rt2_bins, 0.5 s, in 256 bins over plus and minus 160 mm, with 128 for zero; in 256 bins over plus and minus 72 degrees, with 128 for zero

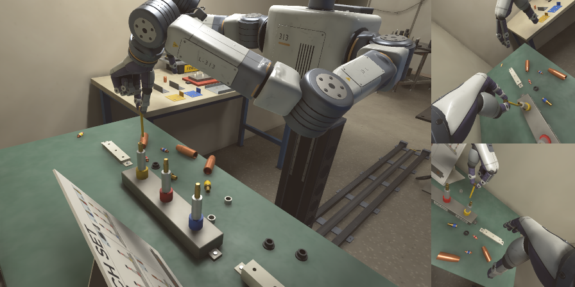R 430 -261 262, 0 0 -100, 100 0 0, 96, tips 15 -12 123, 21 106 124, 4 106 125, -13 107 122, -28 104 102. L 579 -94 242, -1 1 -100, -1 100 1, 0, tips 15 -35 125, 16 -55 126, 6 -45 63, -10 -43 56, -22 -42 51. Base. Camera 879 488 502, -60 -64 -48, -75 66 7

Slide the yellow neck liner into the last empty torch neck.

0 128 128 128 128 128 128 0 128 128 128 128 128 128 128 128 128 128 128 128 128 128 128 128 121 126 128 128 128 255 129 127 128 128 128 128 128 128 128 128 128 128 128 128 128 128 128 128
